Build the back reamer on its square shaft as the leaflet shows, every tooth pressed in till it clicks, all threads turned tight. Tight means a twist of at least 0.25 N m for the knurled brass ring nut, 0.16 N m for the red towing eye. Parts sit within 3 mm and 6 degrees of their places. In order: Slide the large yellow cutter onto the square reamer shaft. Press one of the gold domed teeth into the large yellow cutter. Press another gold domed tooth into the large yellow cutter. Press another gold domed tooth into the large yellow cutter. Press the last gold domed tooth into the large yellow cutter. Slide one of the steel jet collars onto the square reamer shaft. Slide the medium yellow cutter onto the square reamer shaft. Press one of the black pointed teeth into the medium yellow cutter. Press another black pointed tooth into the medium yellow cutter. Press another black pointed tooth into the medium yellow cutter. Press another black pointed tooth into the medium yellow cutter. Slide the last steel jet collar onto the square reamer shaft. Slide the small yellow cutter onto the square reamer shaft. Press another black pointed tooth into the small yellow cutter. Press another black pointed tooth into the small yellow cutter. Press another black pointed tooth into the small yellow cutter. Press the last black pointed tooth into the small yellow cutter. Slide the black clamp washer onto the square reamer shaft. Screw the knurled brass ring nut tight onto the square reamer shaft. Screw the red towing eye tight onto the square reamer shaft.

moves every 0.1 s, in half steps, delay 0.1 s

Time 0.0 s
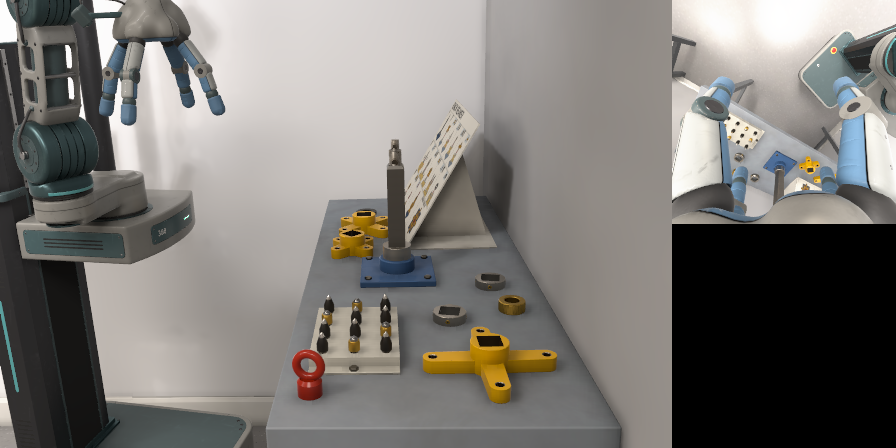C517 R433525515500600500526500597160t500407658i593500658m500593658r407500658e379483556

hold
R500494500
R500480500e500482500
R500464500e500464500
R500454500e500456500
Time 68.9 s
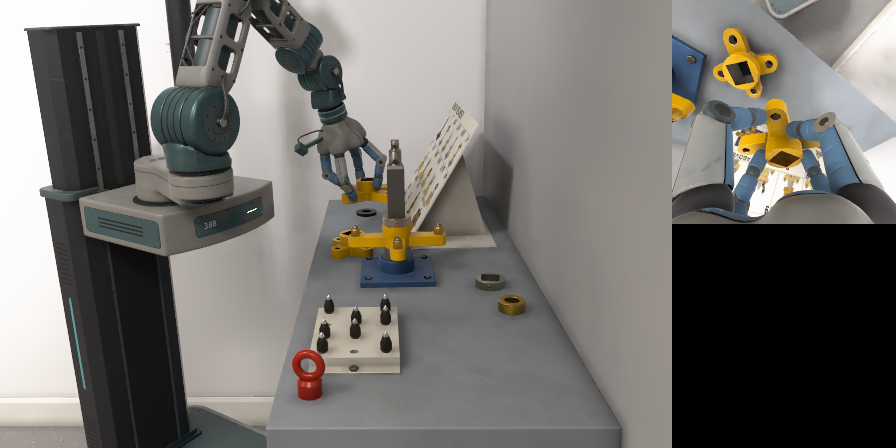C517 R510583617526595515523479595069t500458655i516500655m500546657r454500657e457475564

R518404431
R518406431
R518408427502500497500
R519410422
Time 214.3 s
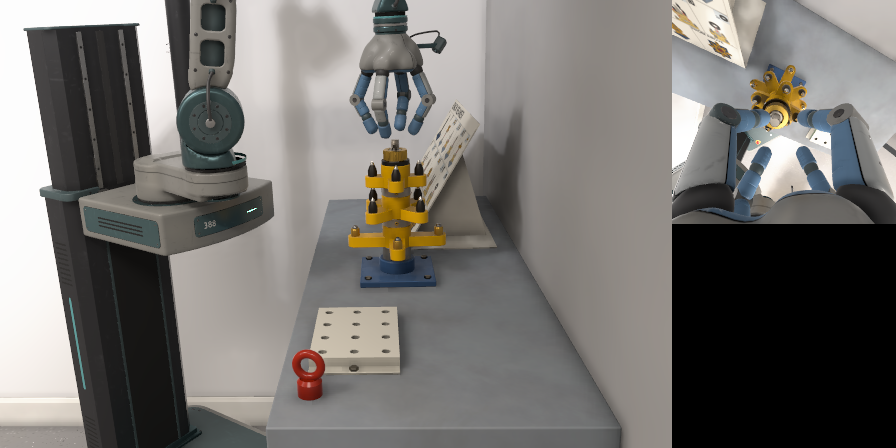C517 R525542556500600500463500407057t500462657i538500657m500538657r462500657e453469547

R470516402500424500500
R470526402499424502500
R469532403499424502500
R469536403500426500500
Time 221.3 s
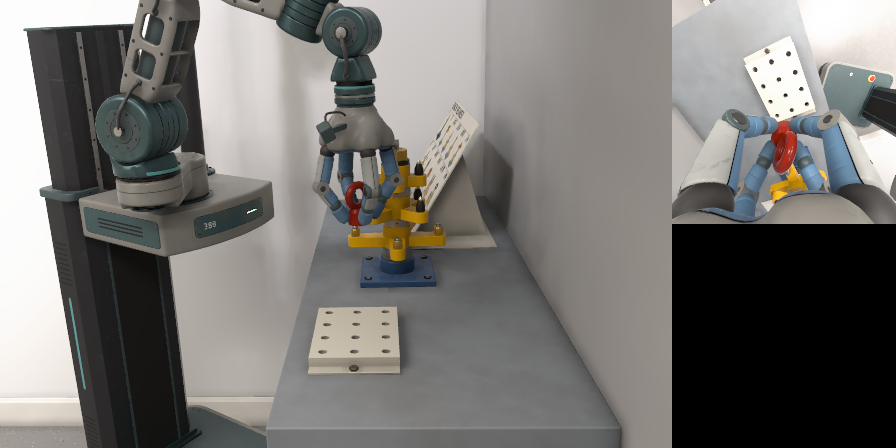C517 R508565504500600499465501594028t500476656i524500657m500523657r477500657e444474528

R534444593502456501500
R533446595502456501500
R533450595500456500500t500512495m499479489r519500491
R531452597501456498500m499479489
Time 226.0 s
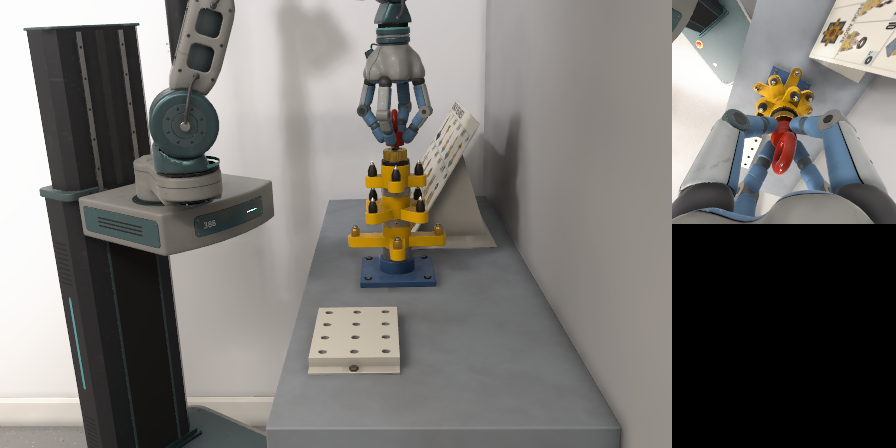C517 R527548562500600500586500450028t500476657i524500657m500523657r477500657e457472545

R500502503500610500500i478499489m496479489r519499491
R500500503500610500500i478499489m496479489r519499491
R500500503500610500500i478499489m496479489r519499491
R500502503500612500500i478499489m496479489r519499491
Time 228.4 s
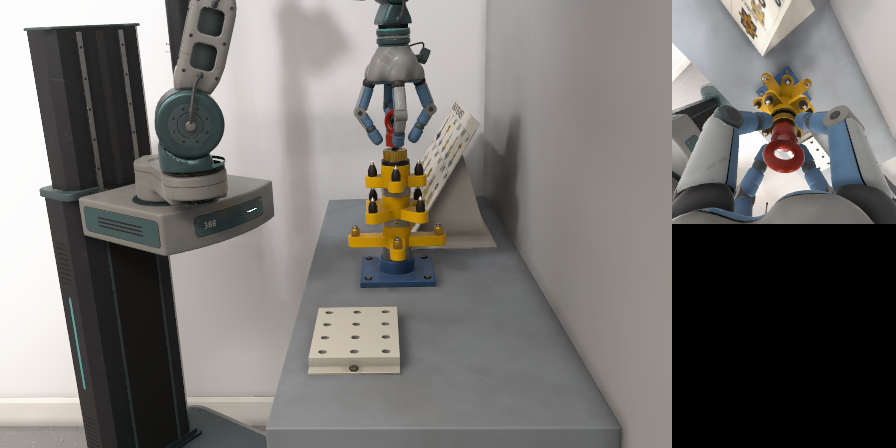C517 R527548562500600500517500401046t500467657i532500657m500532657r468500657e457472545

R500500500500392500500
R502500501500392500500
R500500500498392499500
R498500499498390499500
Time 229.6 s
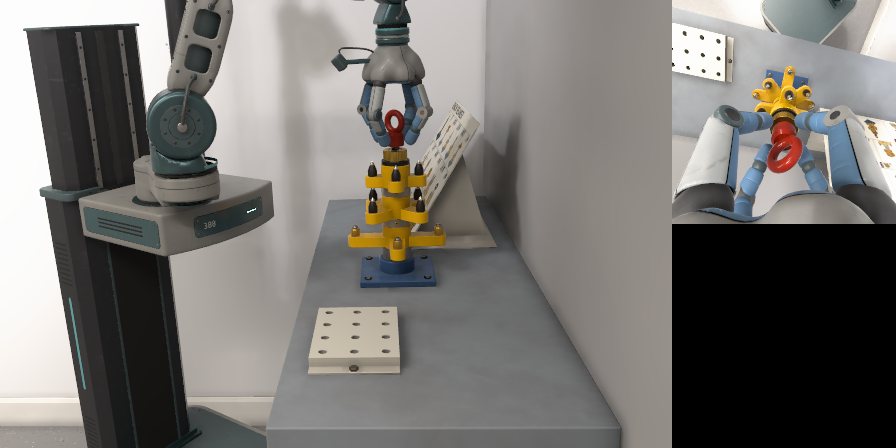C517 R527548562500600501552499585046t500467657i532500657m500532657r468500657e457473545

R500498500498392499500
R500498500498392499500
R500500500500392500500
R500500500500392500500
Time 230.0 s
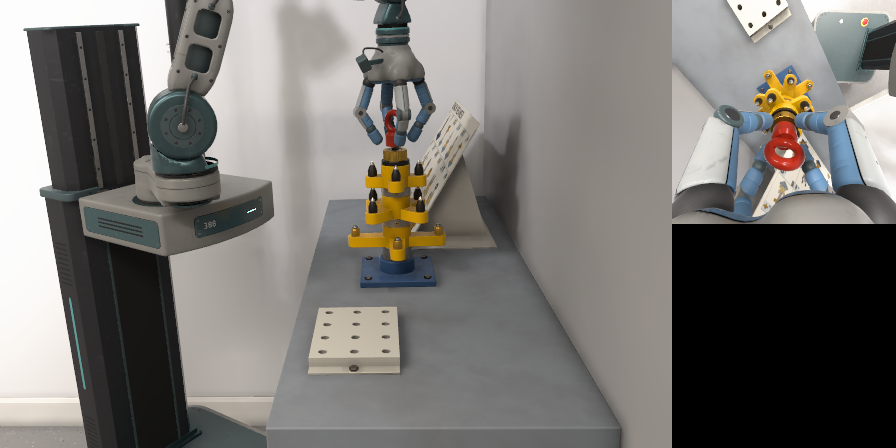C517 R527548562501600500474500597046t500467657i532500657m500532657r468500657e457473545

R500500500498392499500
R500500500498392499500
R500500500500392500500i499500500m500499500r502500500
R500500500500406500500t500503500i496500500m500496500r504500500
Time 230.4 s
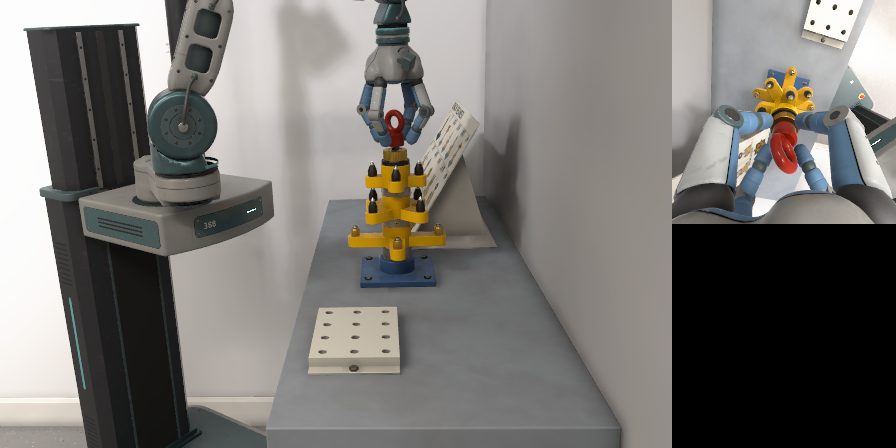C517 R527548562500600500413500548046t500467657i532500657m500532657r468500657e457473545

R500500500498428499500
R500498500498458499500t500503501i496500501m500496501r504500501
R500498500500484500500t500503500i496500500m500496500r504500500
R500500500t500504500i496500500m500496500r505500500
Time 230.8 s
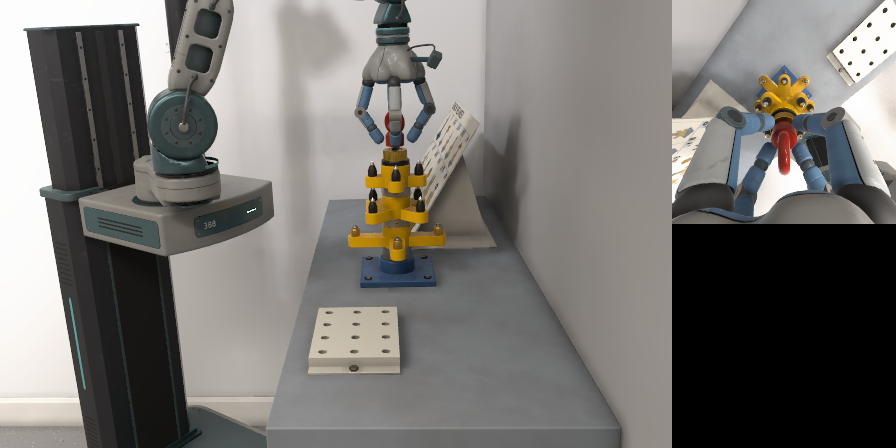C517 R527548562501600500400501505039t500470657i529500657m500528657r472500658e457473545

R500500500500500500500t500505500i495500500m500495500r505500500
Ri495500500r502500500
R500500500t500504501i501500500m500501500r500500499
R500502500500520500500t500502500i501500499r500500499
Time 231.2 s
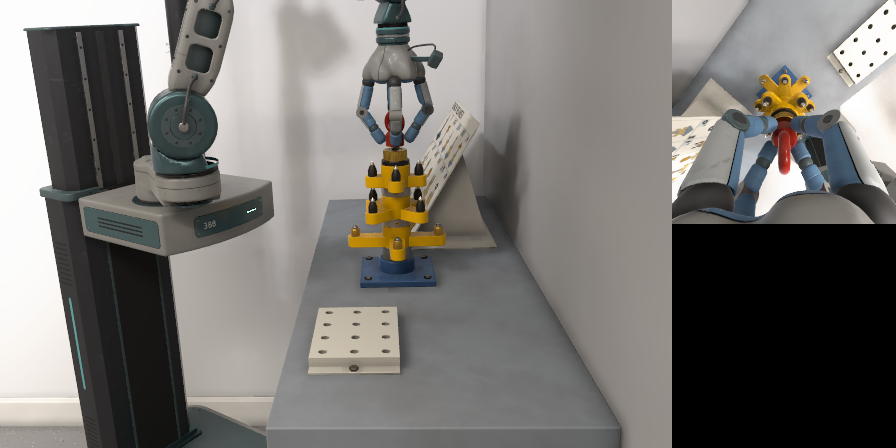C517 R527548562500600500400500505032t500475657i525500658m500526658r475500658e457473545

R500502500500562500500t500505498i490500496m500490496r511500496
R500500500500594500500t500510495i480500492m500480492r520500492
R498500499500604500500t500515492i474500487m500474487r526500487e501508498
R500500500502606501500
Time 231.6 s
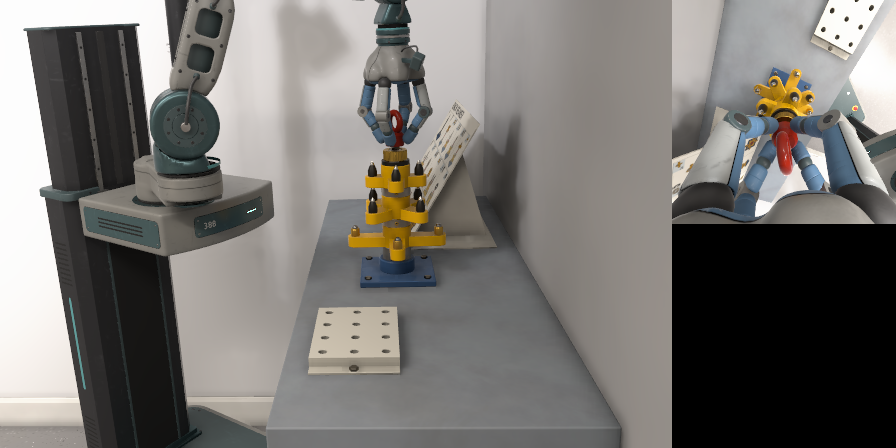C517 R527548562500600500414500552028t500477657i524500657m500524657r477500657e457473545

R500500500503608500500
R500500500500608500500m500476488
R500498500500606500500
R500498500500606500500
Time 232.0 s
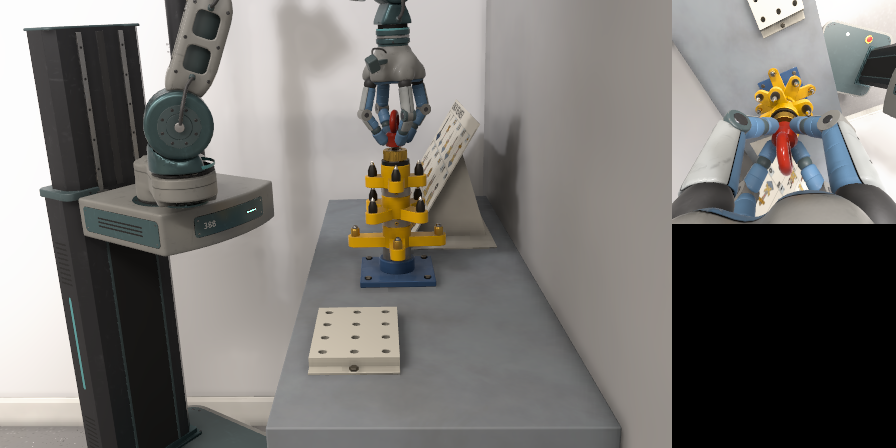C517 R527548562501600500477500597028t500477657i524500657m500524657r477500657e457473545

R500500500500606500500
R500500500500606500500
R502498501502606501500
R502500501502608501500
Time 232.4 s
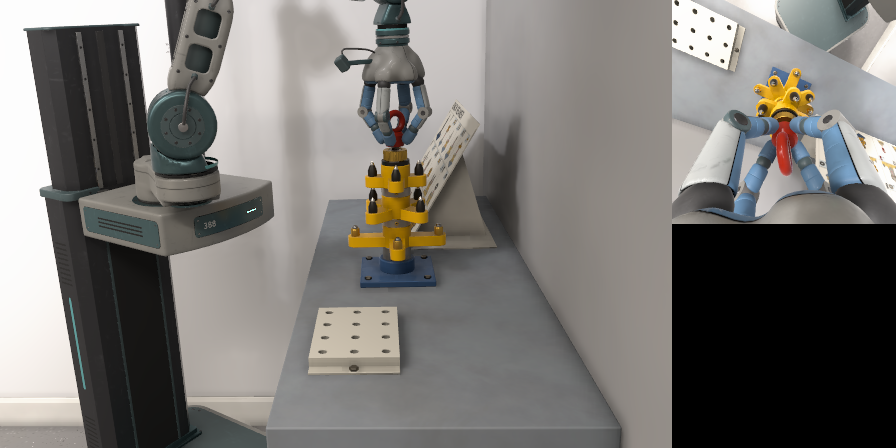C517 R527548562500600500553500585028t500477657i524500657m500524657r477500657e457473545

R502500501500608500500
R502498501500606500500
R502498501500606500500
R502500501500606500500
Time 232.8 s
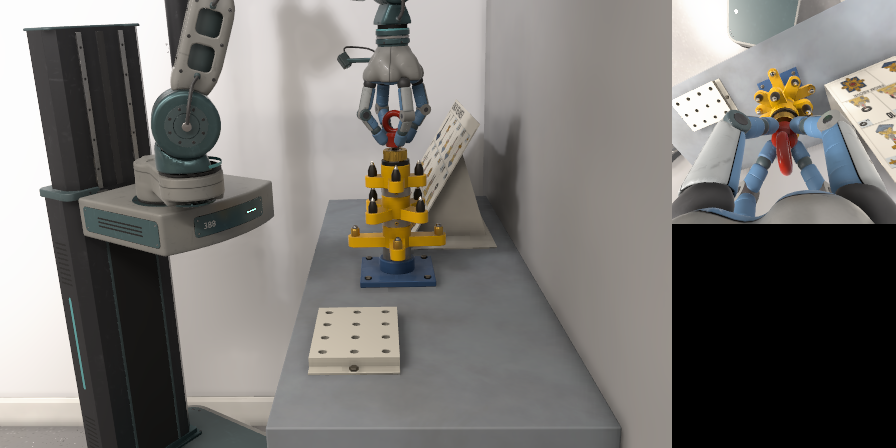C517 R526548562500600500598500522028t500477657i524500657m500524657r477500657e457472545

R502500501501606498500
R502498501501606498500
R503498500500608500500e501504498
R503500500502608501500
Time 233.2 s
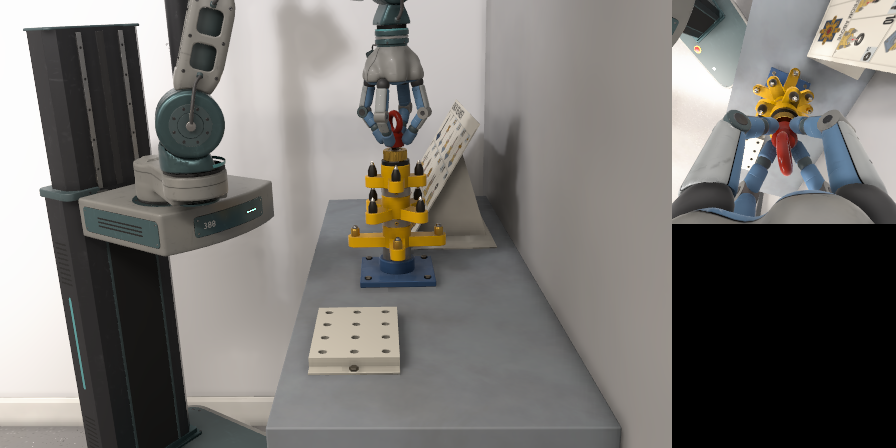C517 R526549562500600500584500446028t500477657i524500657m500524657r477500657e457472545

R503500500501606498500
R503500500500606500500
R503498500500608500500
R503498500501608498500
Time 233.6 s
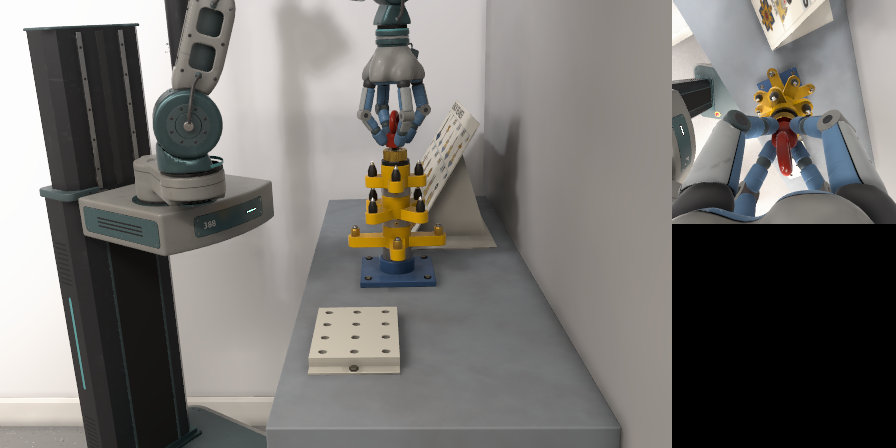C517 R526549562500600500521500402028t500477657i524500657m500524657r477500657e457472545

R501500498501606498500
R501500498501606498500
R501498498500606500500
R501498498500594500500t500508497i486499494m500487494r514499494
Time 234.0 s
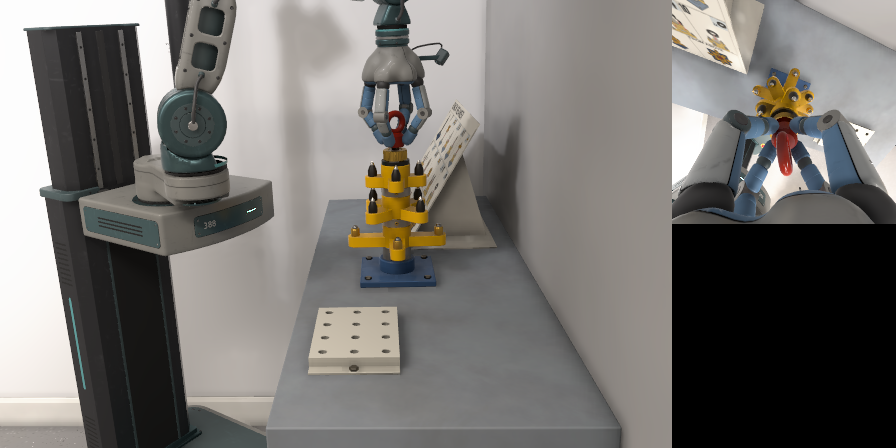C517 R527549562501600500445500417028t500477657i524500657m500524657r477500657e457471546

R501500498500568500500t500501500i499500500m500499500r501500500
R501500498501540498500t500498500i502500500m500502500r498500500
Rt500496500i504500500m500504500r496500500
R501500498500504500500t500493499i507500499m500507499r492500499
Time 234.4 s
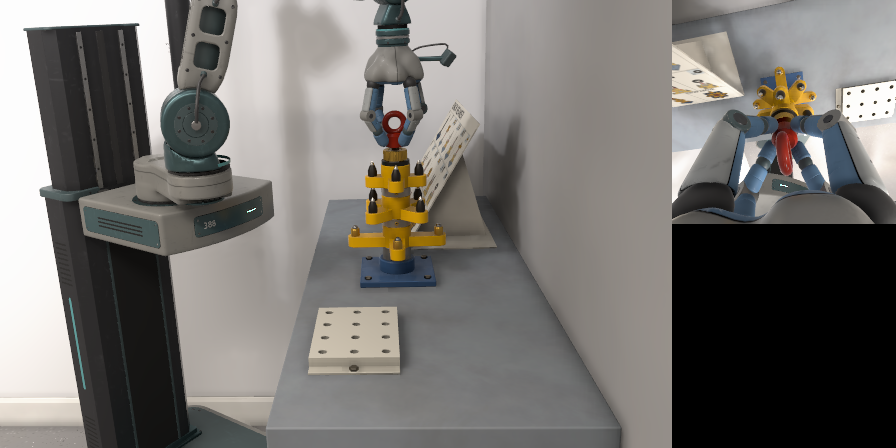C517 R527549562501600500415501448032t500475657i526500658m500526658r475500658e457471546

R500500500t500492500r492500499
Rt500495501i505500500m500504500r495500500
R497500500500488500500
R500500500500448500500
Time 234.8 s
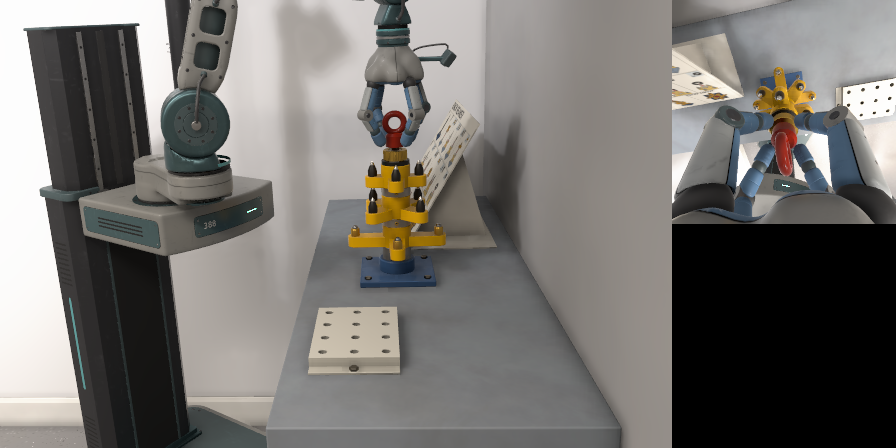C517 R527549562501600500415501448045t500468657i532500657m500532657r467500657e457471546

R500500500500410500500
R500500500500394500500
R500500500500390500500e501506496
R500500500500388500500
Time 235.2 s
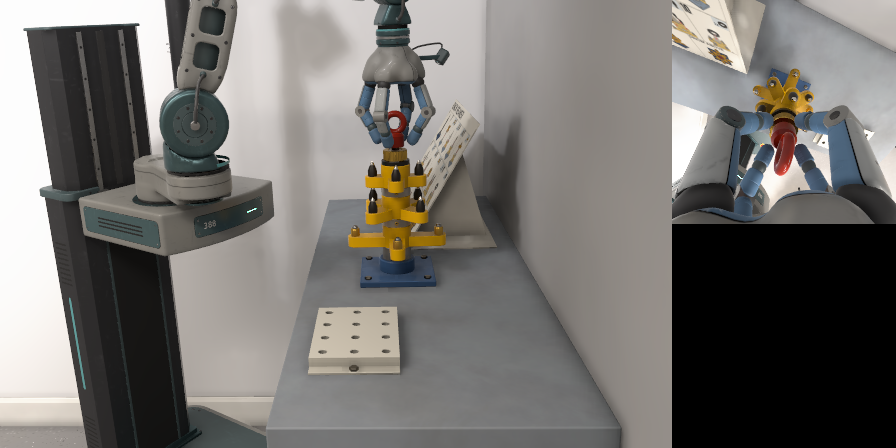C517 R527549562500600500464501407046t500468658i533500657m500533657r467500657e457471546

R498498499500388500500
R500500500500390500500
R500500500498390499500
R500500500498390499500
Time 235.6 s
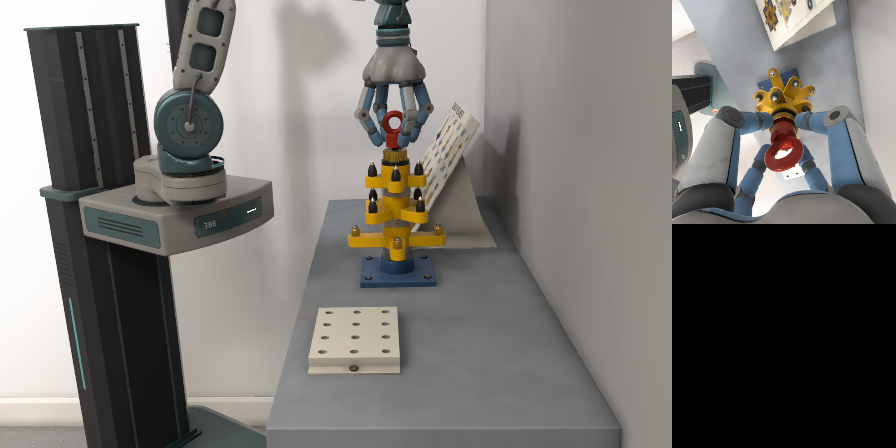C517 R527549562500600500544500410046t500468658i533500657m500533657r467500657e457472545

R500500500500390500500
R500500500499390502500
R500500500500390500500
R499500502500388500500
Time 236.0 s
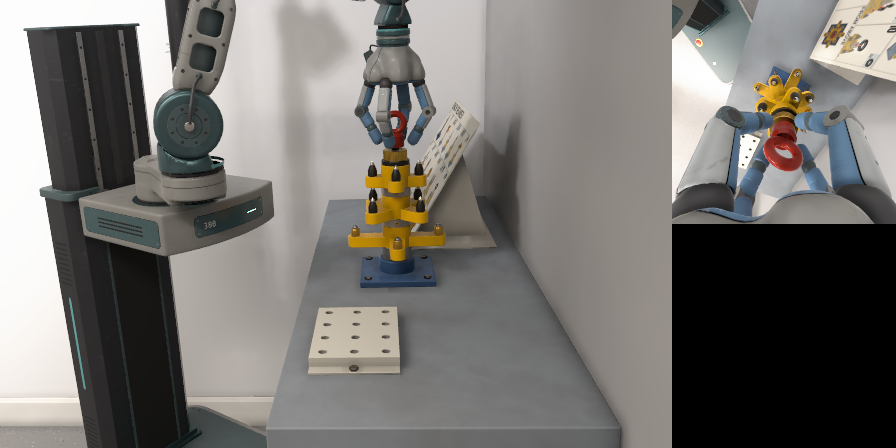C517 R527549562500600500596500471046t500468658i533500657m500533657r467500657e457472545

R498500499500388500500
R500500500500390500500
R500498500500390500500
R500498500498390499500
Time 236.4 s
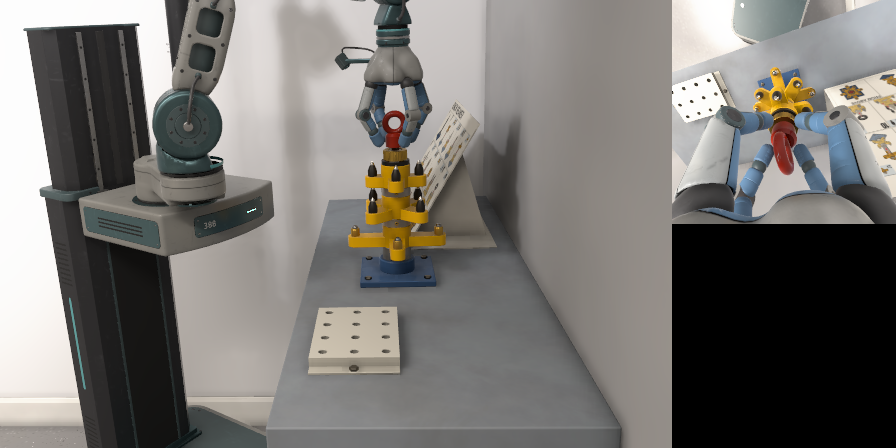C517 R527549562500600501586500551046t500468658i533500657m500533657r467500657e457472545

R500500500498390499500
R500500500500390500500e502508497
R500500500500390500500
R498500499500390500500
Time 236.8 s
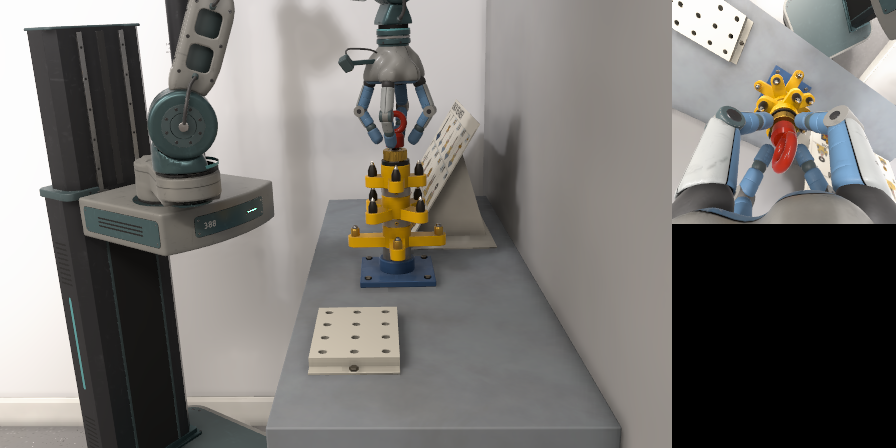C517 R527548562500600500522500598046t500468658i533500657m500533657r467500657e457473545

R499500502500388500500
R500500500500388500500
R498500499498390499500
R500500500498390499500
